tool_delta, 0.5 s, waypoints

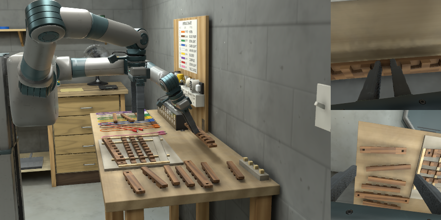R -102 287 1414, 0 100 0, -21 0 98, 128. L 130 458 1840, 45 88 13, -29 0 96, 20. Base. Camera 550, 0 19 98, 100 1 0

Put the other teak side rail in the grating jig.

R500500500500500500500 L633529439502501505480 B500500500
